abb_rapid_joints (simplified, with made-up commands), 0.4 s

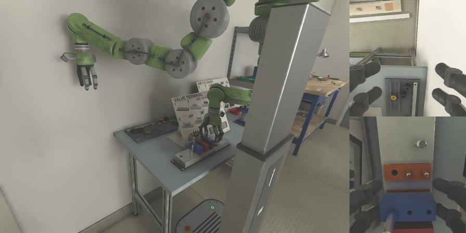R joints -69 -31 18 114 136 126 25, 158 4 79, 0 0 -100, -100 1 0, 63, tips 18 -39 147, 18 39 147, -18 41 147, -18 -41 147. L joints 30 32 57 24 120 148 -90, 559 478 345, 0 0 -100, 100 0 0, 68, tips 19 42 147, 18 -42 146, -18 -42 147, -18 41 146. Torso joints 839. Base. Camera -329 687 551, 69 -60 -40, -64 -77 4
T_ROB_R: MoveAbsJ [-69.1,-31.2,17.6,114.3,135.7,125.8,25.1], v10, fine, tool0;
T_ROB_R: g_MoveTo 62.7;
T_ROB_R: Set_thumb [18.4,-39.3,146.8];
T_ROB_R: Set_index [18.4,39.4,146.9];
T_ROB_R: Set_middle [-18.4,41.1,146.7];
T_ROB_R: Set_ring [-18.4,-41.3,146.5];
T_ROB_L: MoveAbsJ [30.4,31.6,57.0,24.1,119.9,147.9,-90.5], v10, fine, tool0;
T_ROB_L: g_MoveTo 67.7;
T_ROB_L: Set_thumb [18.5,41.6,146.5];
T_ROB_L: Set_index [18.4,-42.1,146.2];
T_ROB_L: Set_middle [-18.4,-42.3,146.8];
T_ROB_L: Set_ring [-18.4,41.3,146.1];
Set_torso [838.5];
Set_base [0.0,0.0,0.0];

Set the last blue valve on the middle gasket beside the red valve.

T_ROB_R: MoveAbsJ [-69.1,-30.8,16.6,113.7,136.8,123.9,26.3], v20, fine, tool0;
T_ROB_R: g_MoveTo 63.2;
T_ROB_R: Set_thumb [18.4,-39.8,146.6];
T_ROB_R: Set_index [18.4,39.7,146.9];
T_ROB_R: Set_middle [-18.4,17.1,142.6];
T_ROB_R: Set_ring [-18.4,-18.8,142.5];
T_ROB_L: g_MoveTo 67.6;
T_ROB_L: Set_thumb [18.5,41.2,146.5];
T_ROB_L: Set_index [18.4,-42.3,146.2];
T_ROB_L: Set_middle [-18.4,-41.7,146.4];
T_ROB_L: Set_ring [-18.4,40.8,146.1];
